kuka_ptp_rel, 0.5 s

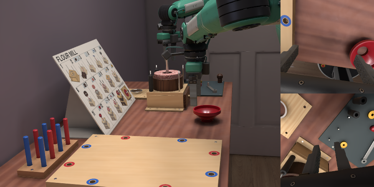R joints 97 48 -103 102 -87 81 -85, 592 -252 964, 0 0 -100, -67 -74 0, 28. L joints 99 59 -112 130 -96 76 -109, 428 248 925, 0 0 -100, -1 -100 0, 110. Torso joints 640. Base. Camera 318 1379 1253, 24 -93 -26, -97 -24 -6

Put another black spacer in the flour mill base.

R: PTP_REL {A1 -2.96, A2 9.00, A3 -2.28, A4 1.90, A5 -3.37, A6 -3.31, A7 -3.35}
L: PTP_REL {A1 0.09, A2 0.04, A3 0.06, A4 -0.03, A5 0.16, A6 0.07, A7 -0.10}
SET_torso({t1 -1.0})
